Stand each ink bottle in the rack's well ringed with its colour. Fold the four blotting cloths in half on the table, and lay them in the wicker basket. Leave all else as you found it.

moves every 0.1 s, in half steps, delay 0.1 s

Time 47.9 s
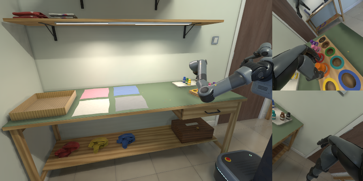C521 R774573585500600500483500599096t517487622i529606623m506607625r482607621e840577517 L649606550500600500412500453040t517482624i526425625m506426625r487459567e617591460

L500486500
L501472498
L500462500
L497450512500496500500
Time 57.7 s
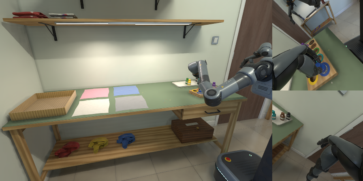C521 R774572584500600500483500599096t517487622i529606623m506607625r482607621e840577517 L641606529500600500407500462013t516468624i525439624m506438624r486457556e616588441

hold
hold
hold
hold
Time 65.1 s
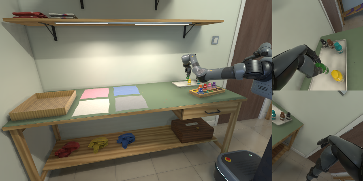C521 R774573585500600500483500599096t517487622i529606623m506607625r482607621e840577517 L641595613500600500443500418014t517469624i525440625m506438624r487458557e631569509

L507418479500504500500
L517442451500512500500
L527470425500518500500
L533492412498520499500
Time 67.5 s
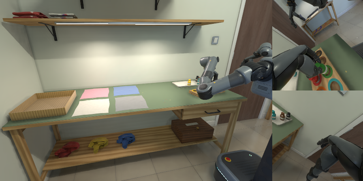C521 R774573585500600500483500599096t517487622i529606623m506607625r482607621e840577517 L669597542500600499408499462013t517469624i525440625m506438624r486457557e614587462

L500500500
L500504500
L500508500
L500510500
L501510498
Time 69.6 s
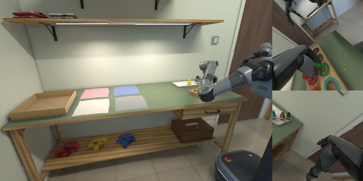C521 R774573585500600500483500599096t517487622i529606623m506607625r482607621e840577517 L669606542500600499408499462013t517469624i525440625m506438624r486457557e616589459

hold
L500500500
Lt502485495i499508497m500507497
Lt501493498i500503499m500503499
Lt500501500i500499500m500499500
Lt500501500i500499500
Lt500501500i500498500m500498500
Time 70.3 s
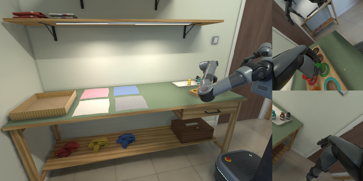C521 R774573585500600500483500599096t517487622i529606623m506607625r482607621e840577517 L669606542500600499408499462017t517471624i525439625m506436624r486457557e616589459

Lt500502500i500498500m500498500
Lt500504500i500495500m500495500
Lt500510500i501489500m500490500r500501504
Li501489500r500503506
Lt500505500r500502507
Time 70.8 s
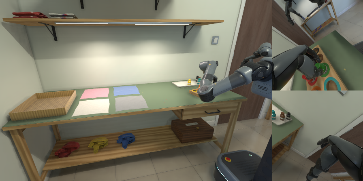C521 R774573585500600500483500599096t517487622i529606623m506607625r482607621e840577517 L669606542500600499408499462032t517478624i526430625m506429624r487458559e616589459

Lr500501505
Lr500500504
hold
hold
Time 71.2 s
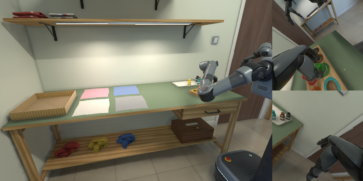C521 R774573585500600500483500599096t517487622i529606623m506607625r482607621e840577517 L669606542500600499408499462039t517481624i526425625m506425624r487460566e616589459

L500494500
L500486500
L501474498
L500462500
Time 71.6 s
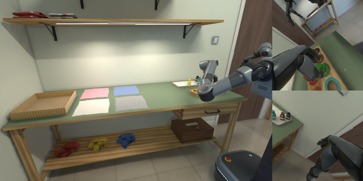C521 R774573585500600500483500599096t517487622i529606623m506607625r482607621e840577517 L669603542500600499408499462039t517481624i526425625m506425624r487460566e615588460

L496450509500498500500
L491446520501494498500
L479460545501484498500
L468480571500478500500
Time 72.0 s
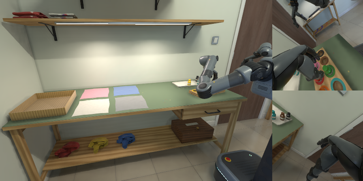C521 R774573584500600500483500599096t517487622i529606623m506607625r482607621e840577517 L667593547501600500410500456039t517481624i526425625m506425624r487460566e614585466

L462492584500474500500
L462498586502472501500
L462500586502472501500
L462498586502472501500
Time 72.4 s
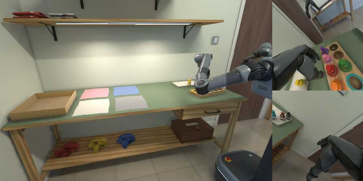C521 R774573585500600500483500599096t517487622i529606623m506607625r482607621e840577517 L659592565500600499420500439039t517481624i526425625m506425624r487460566e615582476

L462498586503472499500
L461500588503472499500
L461500588502470501500
L462502586502472501500
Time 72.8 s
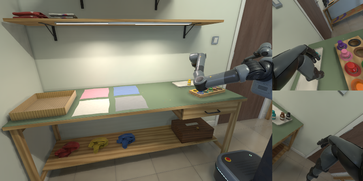C521 R774573585500600500483500599096t517487622i529606623m506607625r482607621e840577517 L650592584501600499435500424039t517481624i526425625m506425624r487460566e618579487

L462506584502472501500
L465516577502474501500
L477536553502482501500
L489556526502492501500
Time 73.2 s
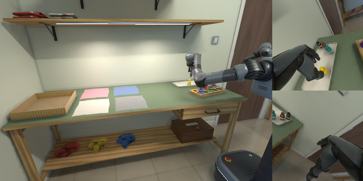C521 R774573585500600500483500599096t517487622i529606623m506607625r482607621e840577517 L643596599501600499449500414039t517481624i526425625m506425624r487460566e622577496

L497558507
L499548502
L502530501
L500518500
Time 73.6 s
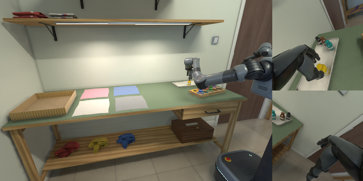C521 R774573585500600500483500599096t517487622i529606623m506607625r482607621e840577517 L642606600501600500450500414039t517481624i526425625m506425624r487460566e624581494

L500508500
hold
hold
Lt500497500i500503500m500502500
Lt500494500i499506500m500504500
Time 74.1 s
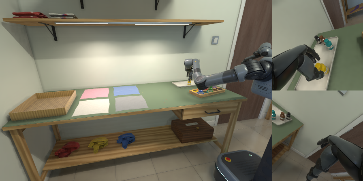C521 R774573585500600500483500599096t517487622i529606623m506607625r482607621e840577517 L642607600500600500450500414038t517480624i526426625m506426624r487460566e624581494

Lm500504500
Lt500495500i499506500m500504500
Lt500496500i499506500m500504500
Lt500496500i499506500m500504500
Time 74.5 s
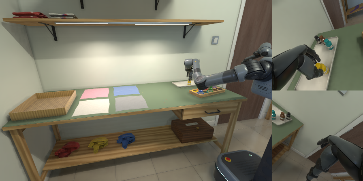C521 R774573585500600500483500599096t517487622i529606623m506607625r482607621e840577517 L642607600500600500450500414025t517474624i525434625m506431624r487460566e624581494

Lt500496500i499506500m500504501
Lt500495500i499506500m500504501
Lt500495500i499507500m500505500
Lt500500499i500501499m500506499
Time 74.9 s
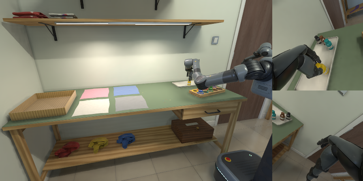C521 R774573585500600500483500599096t517487622i529606623m506607625r482607621e840577517 L642607600500600500450500414016t517471624i525439626m506436625r487460566e624581494

Lt500497499i500504499m500502499
L500502500t501489497i499506498m500503498r500500499
Lt501483496i499509498m500505498r500500497
hold
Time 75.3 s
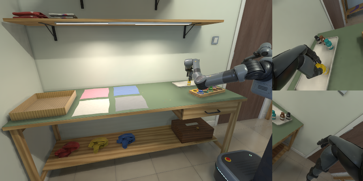C521 R774573585500600500483500599096t517487622i529606623m506607625r482607621e840577517 L642607600500600500450500414014t516470624i525441625m506438625r487460565e624581494

Lt502485496i499509497m500506498r500500497
L500500500r500500497
L500494500r500500497
L500486500r500500497
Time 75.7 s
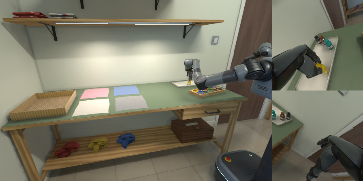C521 R774573585500600500483500599096t517487622i529606623m506607625r482607621e840577517 L642607600500600500450500414014t516469624i525441625m506437625r487460561e624581494

L500472500
L501458498r500499497
L501442498t503485496
L500428496t503483495i499510497m500508497
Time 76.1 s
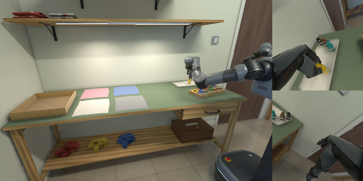C521 R774573585500600500483500599096t517487622i529606623m506607625r482607621e840577517 L642598600500600500450500414014t516469624i525441625m506437625r487459558e623578496

L499420487500502500500t503481494i499511496r500499499
L496420474500506500500t503480494
L493448445500516500500r500499499
L487476418499524502500
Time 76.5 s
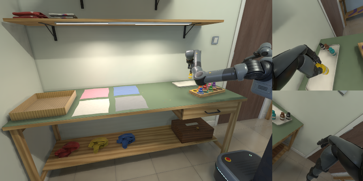C521 R775573585500600500483500599096t517487622i529606623m506607625r482607621e840577517 L642583594500600501445501416013t517469624i525441625m506438625r486458557e620573494

L486496405499528502500
L485500402500528500500
L487502403498528499500
L487502403498528499500
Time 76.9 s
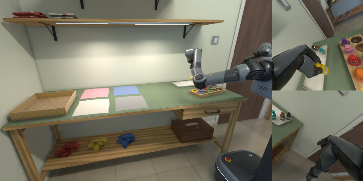C521 R774573585500600500483500598096t517487622i529606623m506607625r482607621e840577517 L639582573500600501429501429013t517469624i525441625m506438625r486457556e613575479

L487502403498528499500
L487504403497528501500
L487508403497526501500
L488516410497526501500
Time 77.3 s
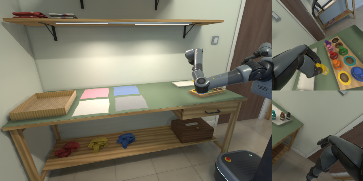C521 R774573585500600500483500599096t517487622i529606623m506607625r482607621e840577517 L636583552499600502417500444013t517469624i525441625m506438625r486457556e611578464

L492538438496518498500
L496558468496510498500
L497560488
L499548497
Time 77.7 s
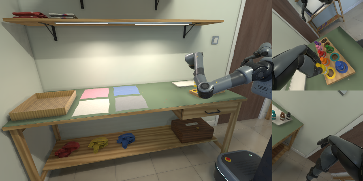C521 R774573585500600500483500599096t517487622i529606623m506607625r482607621e840577517 L635594543500600500412500452013t517469624i525441625m506438625r486457556e612583455

L500532500
L500518500
L501508498
hold
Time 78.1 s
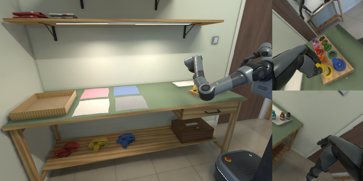C521 R774573585500600500483500599096t517487622i529606623m506607625r482607621e840577517 L635598543500600500412500452013t517469624i525441625m506438625r486457556e613585454

L500500500
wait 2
L500502500
L501504498
L501506498
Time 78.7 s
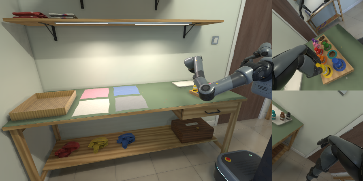C521 R774573585500600500483500599096t517487622i529606623m506607625r482607621e840577517 L635599543500600500412500452013t517469624i525441625m506438625r486457556e613585454

L501508498
L503508499
L502508501
L500510500
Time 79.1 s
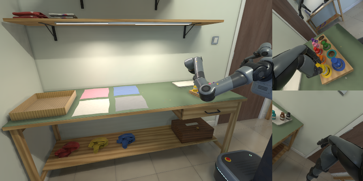C521 R774573585500600500483500599096t517487622i529606623m506607625r482607621e840577517 L635600543500600500412500452013t517469624i525441625m506438625r486457556e614586453

L500512500
L500512500
L500510500
L500510500
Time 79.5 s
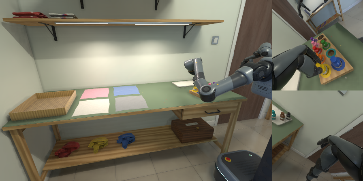C521 R774573585500600500483500599096t517487622i529606623m506607625r482607621e840577517 L635603543500600500412500452013t517469624i525441625m506438625r486457556e614587453

L500512500
L500512500
L500510500
L500508500
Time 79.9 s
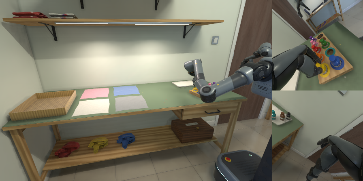C521 R774573585500600500483500599096t517487622i529606623m506607625r482607621e840577517 L635606543500600500412500452013t517469624i525441625m506438625r486457556e615587452

L500508500
L500500500
hold
L500500500
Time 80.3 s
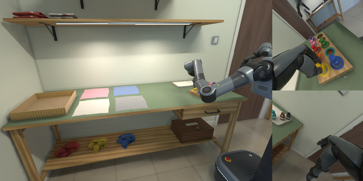C521 R774573585500600500483500599096t517487622i529606623m506607625r482607621e840577517 L635606543500600500412500452013t517469624i525441625m506438625r486457556e615587452

hold
hold
hold
Lt502484495i499509497m500507497
Lt501494499i500503499m500503499
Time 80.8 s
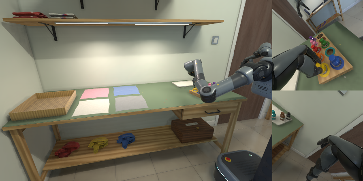C521 R774573585500600500483500599096t517487622i529606623m506607625r482607621e840577517 L635606543500600500412500452013t517469624i525441625m506438625r486457556e615587452

Lt500501500i500499500m500499500
Lt500501500i500499500m500499500
Lt500501500i500498500m500498500
Lt500502500i500498500m500498500
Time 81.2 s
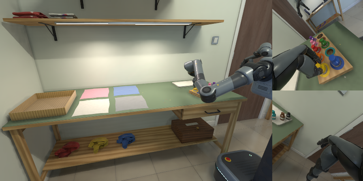C521 R774573585500600500483500599096t517487622i529606623m506607625r482607621e840577517 L635606543500600500412500452017t517471624i525439625m506436625r486457556e615587452

Lt500504500i501494500m500495500r500500501
Lt500509499i501488499m500490499r500501505
Lt500509499i501488499m500491499
Lt500506500m500495500r500501505
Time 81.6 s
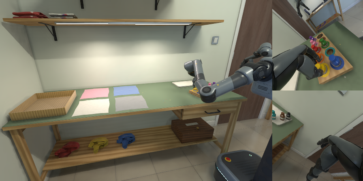C521 R774573585500600500483500599096t517487622i529606623m506607625r482607621e840577517 L635606543500600500412500452035t517479623i526429625m506427624r487458560e615587452

Lt500502500r500501505
Lr500501505
hold
hold
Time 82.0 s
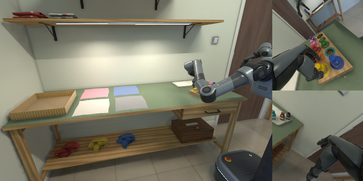C521 R774573585500600500483500599096t517487622i529606623m506607625r482607621e840577517 L635606543500600500412500452039t516481623i526425624m506425625r487460566e615587452

hold
L500494500
L500486500
L501472498
L502460501
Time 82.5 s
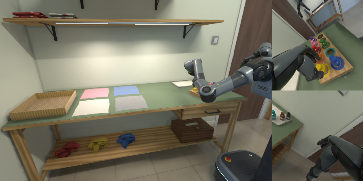C521 R774573585500600500483500599096t517487622i529606623m506607625r482607621e840577517 L635603543500600500412500452039t516481623i526425624m506425625r487460566e614587452

L507450514500498500500
L515448530500496500500
L527464555500492500500
L537484577500488500500
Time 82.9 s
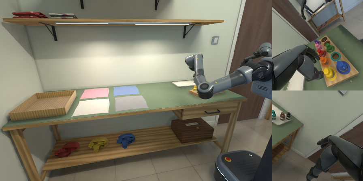C521 R774572584500600500483500599096t517487622i529606623m506607625r482607621e840577517 L638593550500600500414500450039t516481623i526425624m506425625r487460566e612582461

L541496587501488498500
L542500590501488498500
L543500588503486499500
L543500588503486499500
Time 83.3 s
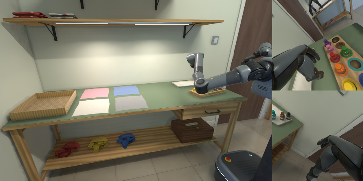C521 R774573585500600500483500599096t517487622i529606623m506607625r482607621e840577517 L647592569500600499419500442039t516481623i526425624m506425625r487460566e615580477

L543500588502486501500
L543500588502486501500
L545500589503486499500
L545500589503486499500
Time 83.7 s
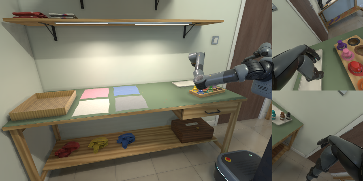C521 R774573585500600500483500599096t517487622i529606623m506607625r482607621e840577517 L656592588500600499425500434039t516481623i526425624m506425625r487460566e622578494

L545500589502486501500
L543500588502486501500
L542500590503488499500
L544500590503488499500
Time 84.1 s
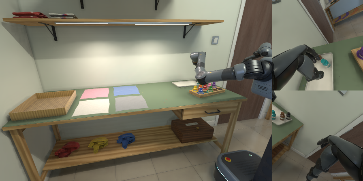C521 R774573585500600500483500599096t517487622i529606623m506607625r482607621e840577517 L665592607500600499432500427039t516481623i526425624m506425625r487460566e633574509

L545500589503486499500
L545502589502486501500
L545504589502486501500
L543512583502488501500
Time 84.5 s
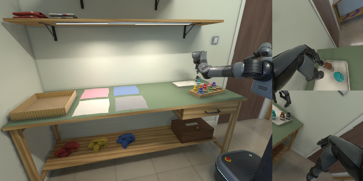C521 R774573585500600500483500599096t517487622i529606623m506607625r482607621e840577517 L674592626501600499439500421039t516481623i526425624m506425625r487460566e649564523

L532534559502492501500
L516556533504494502500
L505562515
L500552504
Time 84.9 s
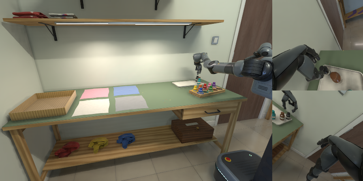C521 R775573585500600500483500599096t517487622i529606623m506607625r482607621e840577517 L678602634500600500443500418039t516481623i526425624m506425625r487460566e661560528

L500534500
L500522500
L502510501
hold
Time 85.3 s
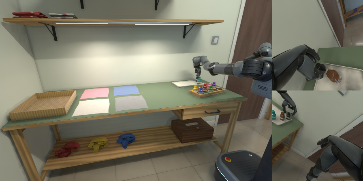C521 R774573585500600500483500599096t517487622i529606623m506607625r482607621e840577517 L678607635500600501443500418039t516481623i526425624m506425625r487460566e662562527

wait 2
Lt500495500i500504500m500505500
hold
Lt500495500i500504500m500505500
Lt500496500i500504500m500505500
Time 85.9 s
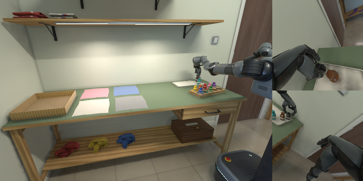C521 R774573585500600500483500599096t517487622i529606623m506607625r482607621e840577517 L678607635500600501443500418030t517476623i526429624m506430625r487460566e662562527

Lt500496500i500504500m500505500
Lt500496500i500504500m500505500
Lt500496500i500504500m500505500
Lt500496500i500504500m500505500
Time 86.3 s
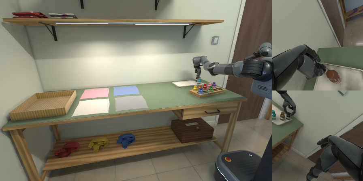C521 R774573585500600500483500599096t517487622i529606623m506607625r482607621e840577517 L678607635500600501443500418021t517472624i525433624m506436625r487460566e662562527

Lt500496500i500504500m500501500
Lt500501500i500504500
Li500504500
Li500504500
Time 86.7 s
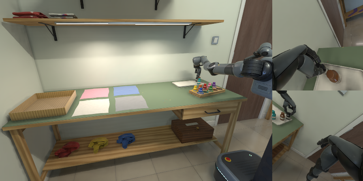C521 R774573585500600500483500599096t517487622i529606623m506607625r482607621e840577517 L678607635500600501443500418018t517472624i525438625m506437625r487460566e662562527

Li500505500
Lt501495499i500501500m500503499
Lt501490498i500502499m500505498r500500498
L500496500t501489497r500500497
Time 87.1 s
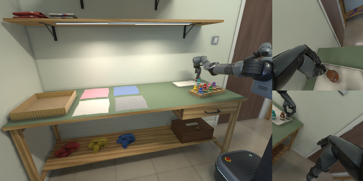C521 R774573585500600500483500599096t517487622i529606623m506607625r482607621e840577517 L678607635500600501443500418016t517472624i525441625m506438625r487460566e662562527

L500490500t501489497i500504498m500505498r500500497
L500478500t501488497i500505498m500506498r500500497
L501462498i500506498m500507497r500500497
L499446497r500500497
